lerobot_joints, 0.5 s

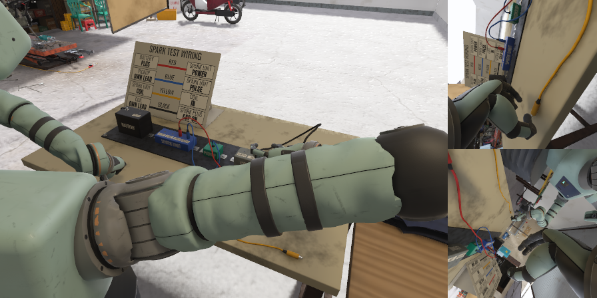R joints 69 125 -95 110 4 73 -46, 409 -425 181, 92 31 -26, -32 95 0, 36, tips 12 15 104, 18 64 105, 3 64 105. L joints 103 27 -98 116 82 -115 122, 451 16 28, 20 46 -86, -92 40 -1, 17, tips 14 -19 90, 14 -60 91, 5 -36 63. Torso joints 189. Base. Camera -166 -334 572, 82 2 -57, 3 -100 1
{"right_j1.pos": 69.1, "right_j2.pos": 125.0, "right_j3.pos": -95.3, "right_j4.pos": 109.6, "right_j5.pos": 3.9, "right_j6.pos": 72.7, "right_j7.pos": -46.2, "right_grip.pos": 45, "right_thumb_x.pos": 12.3, "right_thumb_y.pos": 14.8, "right_thumb_z.pos": 104.4, "right_index_x.pos": 17.7, "right_index_y.pos": 63.7, "right_index_z.pos": 105.1, "right_middle_x.pos": 3.2, "right_middle_y.pos": 63.6, "right_middle_z.pos": 104.9, "left_j1.pos": 102.6, "left_j2.pos": 27.4, "left_j3.pos": -98.0, "left_j4.pos": 116.2, "left_j5.pos": 81.7, "left_j6.pos": -115.0, "left_j7.pos": 122.3, "left_grip.pos": 21, "left_thumb_x.pos": 13.9, "left_thumb_y.pos": -19.0, "left_thumb_z.pos": 90.5, "left_index_x.pos": 13.9, "left_index_y.pos": -60.0, "left_index_z.pos": 91.1, "left_middle_x.pos": 4.8, "left_middle_y.pos": -36.4, "left_middle_z.pos": 62.5, "t1.pos": 189.2, "forward.pos": 0.0, "left.pos": 0.0, "turn_left.pos": 0.0}

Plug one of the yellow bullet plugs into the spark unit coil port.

{"right_j1.pos": 69.1, "right_j2.pos": 125.0, "right_j3.pos": -95.4, "right_j4.pos": 109.6, "right_j5.pos": 3.9, "right_j6.pos": 72.7, "right_j7.pos": -46.3, "right_grip.pos": 45, "right_thumb_x.pos": 11.7, "right_thumb_y.pos": 14.0, "right_thumb_z.pos": 104.2, "right_index_x.pos": 17.8, "right_index_y.pos": 64.0, "right_index_z.pos": 104.9, "right_middle_x.pos": 3.0, "right_middle_y.pos": 63.9, "right_middle_z.pos": 105.0, "left_j1.pos": 99.7, "left_j2.pos": 26.1, "left_j3.pos": -99.7, "left_j4.pos": 114.4, "left_j5.pos": 77.9, "left_j6.pos": -114.0, "left_j7.pos": 122.5, "left_grip.pos": 20, "left_thumb_x.pos": 13.8, "left_thumb_y.pos": -18.5, "left_thumb_z.pos": 90.2, "left_index_x.pos": 13.8, "left_index_y.pos": -60.6, "left_index_z.pos": 91.2, "left_middle_x.pos": 4.8, "left_middle_y.pos": -36.5, "left_middle_z.pos": 62.3, "t1.pos": 189.2, "forward.pos": 0.0, "left.pos": 0.0, "turn_left.pos": 0.0}
